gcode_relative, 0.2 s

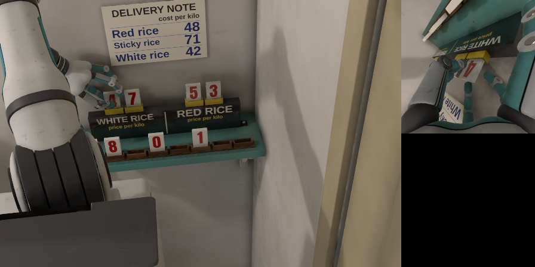R 687 5 138, 15 -65 -74, 99 7 14, 51, tips 0 -18 147, 108 -35 132, 25 34 147, -25 34 147, -37 -12 146. Camera -471 -157 898, 79 -5 -62, -10 -99 -5

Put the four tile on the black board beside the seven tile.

G91 G1 X-0.6 Y9.7 Z17.9 A0.0 B0.0 C0.0 S67.1
M100 (thumb) 0.0 -17.7 -0.8
M100 (index) -47.3 15.1 3.6
M100 (middle) 4.5 5.3 0.9
M100 (ring) -4.4 5.3 0.0
M100 (little) -6.6 -2.9 0.0
